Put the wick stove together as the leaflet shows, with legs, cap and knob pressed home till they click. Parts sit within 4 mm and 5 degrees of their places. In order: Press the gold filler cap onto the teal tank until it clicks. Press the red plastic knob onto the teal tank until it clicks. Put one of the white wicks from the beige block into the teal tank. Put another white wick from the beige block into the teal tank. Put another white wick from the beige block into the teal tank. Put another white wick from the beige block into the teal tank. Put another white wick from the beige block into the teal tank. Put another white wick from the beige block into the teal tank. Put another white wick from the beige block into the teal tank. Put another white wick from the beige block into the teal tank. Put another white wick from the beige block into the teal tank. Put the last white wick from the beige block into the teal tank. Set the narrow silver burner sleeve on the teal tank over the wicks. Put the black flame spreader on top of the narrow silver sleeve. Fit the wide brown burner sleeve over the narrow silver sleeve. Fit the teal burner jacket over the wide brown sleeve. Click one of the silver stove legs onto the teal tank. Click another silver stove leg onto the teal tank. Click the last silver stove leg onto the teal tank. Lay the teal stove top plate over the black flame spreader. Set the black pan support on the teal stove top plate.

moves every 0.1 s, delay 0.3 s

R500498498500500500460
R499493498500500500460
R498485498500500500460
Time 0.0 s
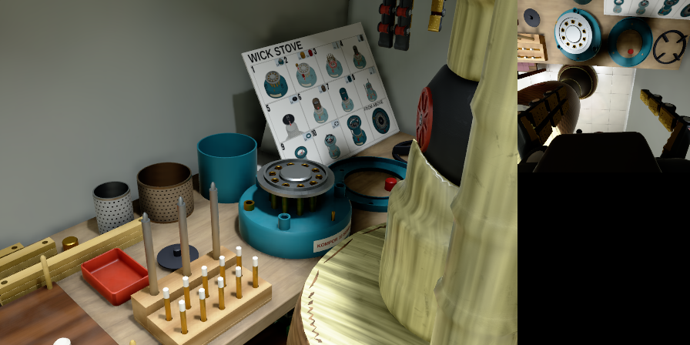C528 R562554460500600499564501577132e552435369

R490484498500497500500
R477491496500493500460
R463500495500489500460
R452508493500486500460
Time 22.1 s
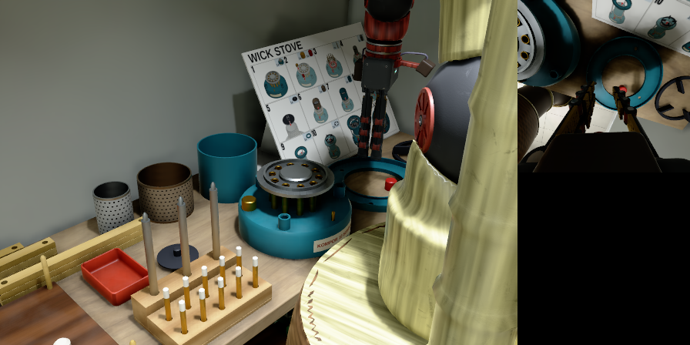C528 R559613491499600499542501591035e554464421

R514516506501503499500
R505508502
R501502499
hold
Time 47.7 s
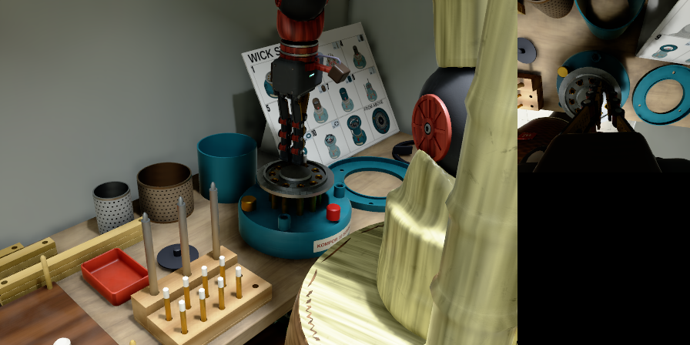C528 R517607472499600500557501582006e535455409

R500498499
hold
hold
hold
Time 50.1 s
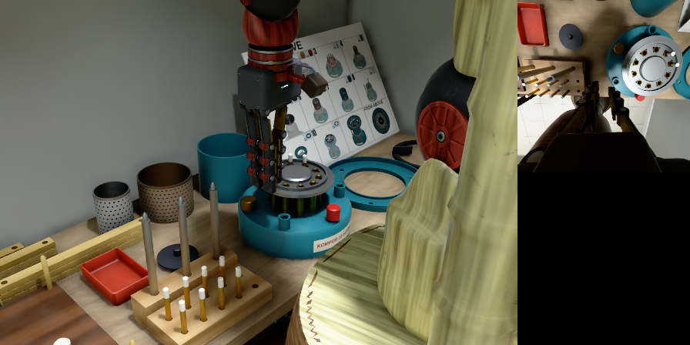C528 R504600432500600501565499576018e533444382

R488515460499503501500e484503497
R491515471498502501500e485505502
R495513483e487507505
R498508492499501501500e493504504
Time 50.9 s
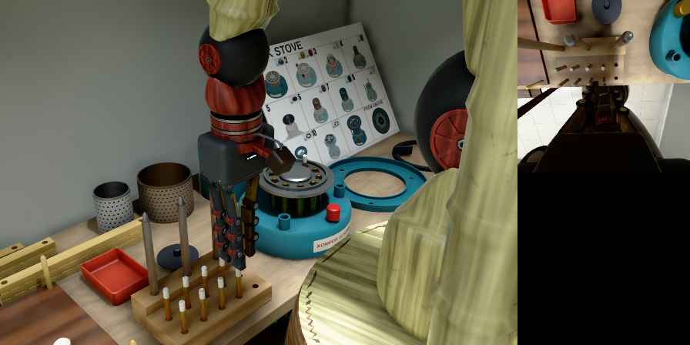C528 R494612403501600500571499571018e523446376

hold
R501499501
R502499501
hold
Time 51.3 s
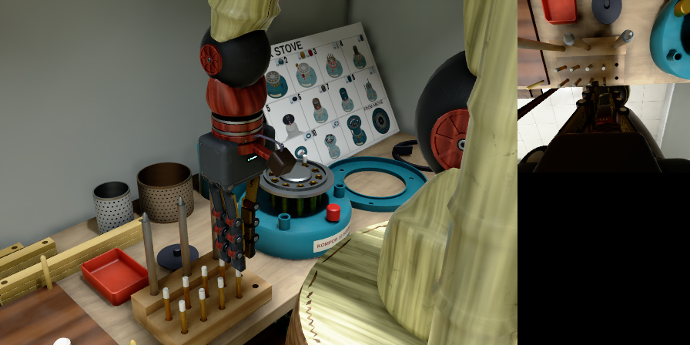C528 R494612403500600500571500570018e523446376

hold
R501499500
hold
R501504500
R501511500
R501516500
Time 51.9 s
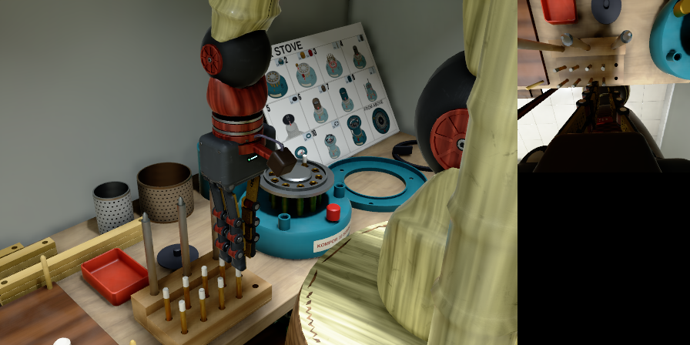C528 R494612404500600500571500570018e523446376

R501515501
R501510500500500501482
R502504500
R502501500
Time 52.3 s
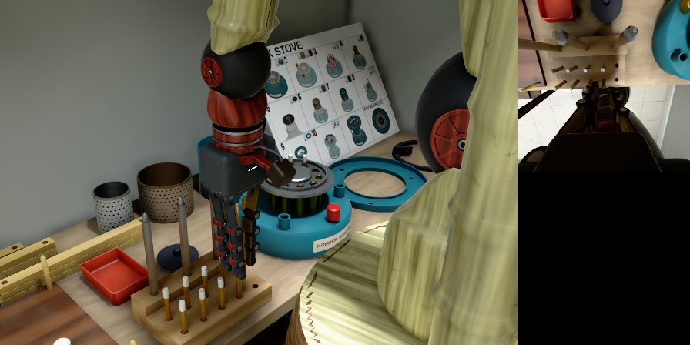C528 R494617404500600500571500570018e520449380

R501499500500500500500
hold
hold
hold
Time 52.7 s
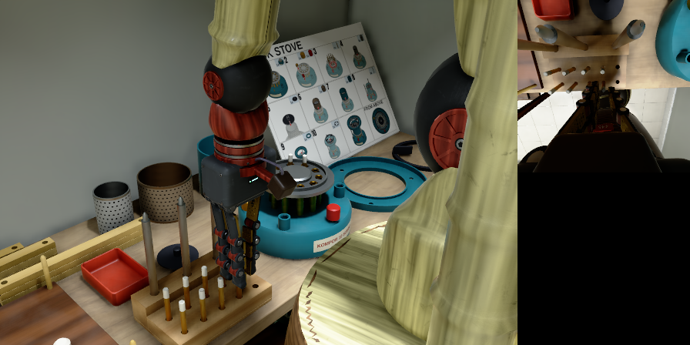C528 R495620404499600500571501570018e518451382

hold
hold
R501486499
R502473500
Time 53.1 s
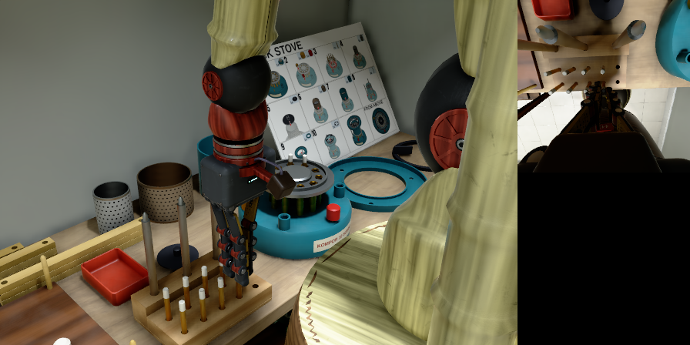C528 R494620404500600500571500570007e517451382

R503465501
R504464504
R510465516
R516468530
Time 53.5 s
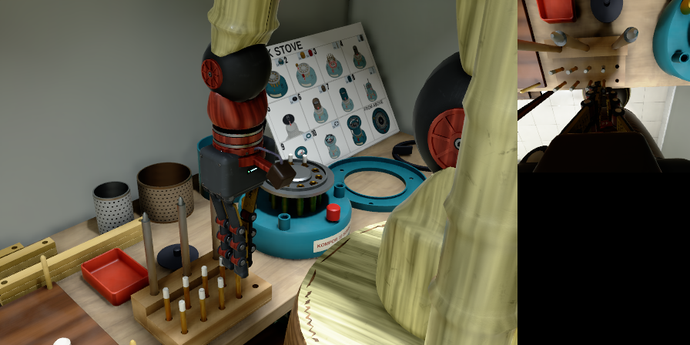C528 R494616404499600500571500570006e522447378

R522472541
R525476546501500499500
R527480547
R527483548
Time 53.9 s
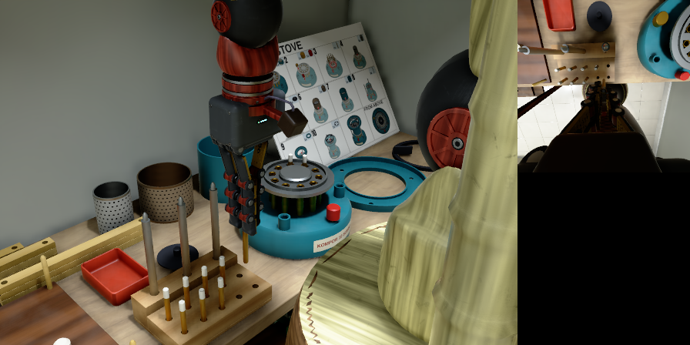C528 R498600410499600499571501571006e533441371

R527486549501500499500
R527487549
R528489549
R528490549
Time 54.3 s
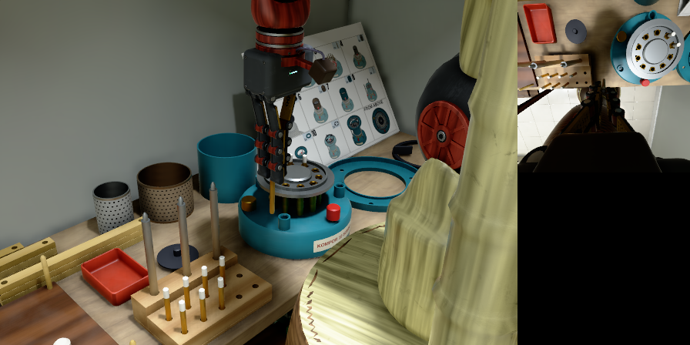C528 R508591430498600499571502571006e539439374

R527493547
R524497543
R518503531
R512506519
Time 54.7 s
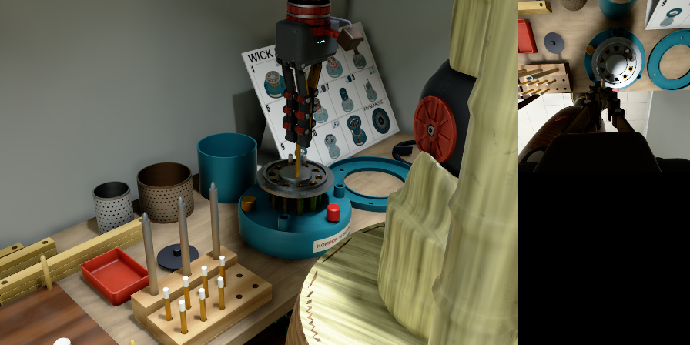C528 R519587451498600499571502571006e541441383

R506504508502500500500
hold
hold
hold
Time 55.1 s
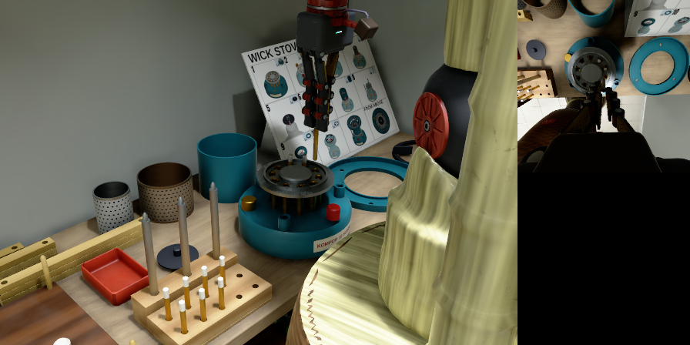C528 R527588466499600499571502571006e542444393

hold
hold
R499498498
hold
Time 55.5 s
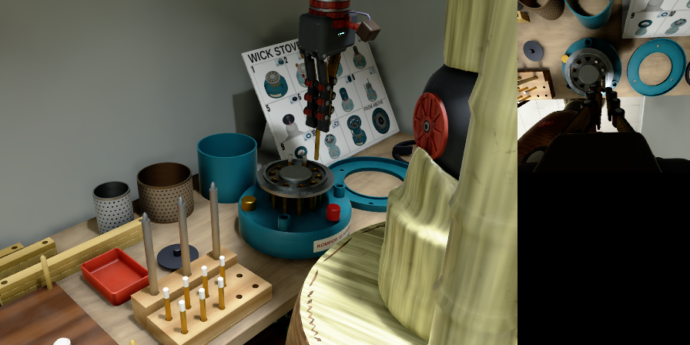C528 R528588466498600501571501571006e542444394

R500498498
hold
hold
R500505498
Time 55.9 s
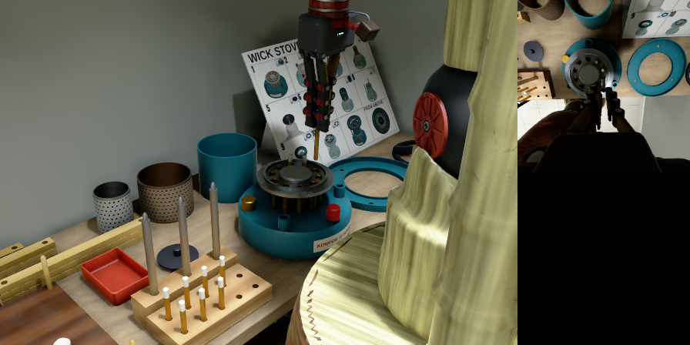C528 R527588466498600501571501571006e542444393

R500511498
R500512498
R500508499
R500507498
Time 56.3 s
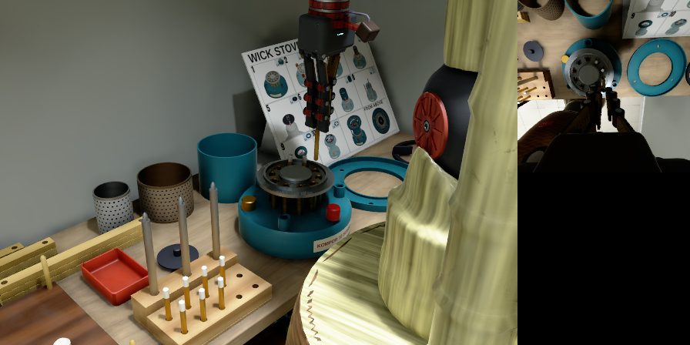C528 R527589466498600501571501571006e542445394

R500508498
R500517498
R500525499
R500526499
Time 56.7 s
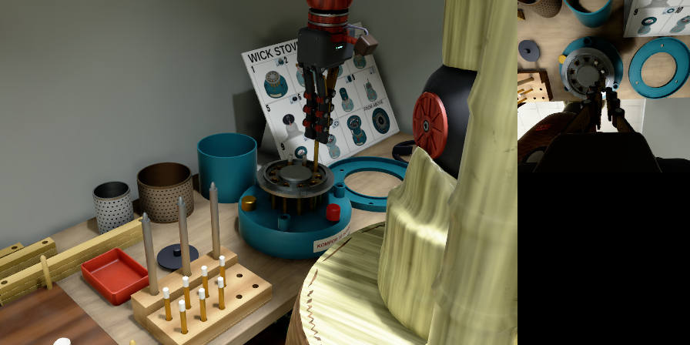C528 R527594466498600500571501571006e542447397

R500520499500500500510
R500510498501500500507
R501503498
hold
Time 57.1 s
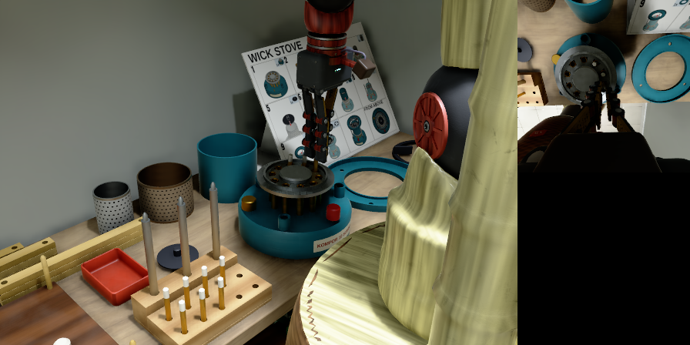C528 R527603466498600500571501571006e540451404

hold
hold
hold
hold
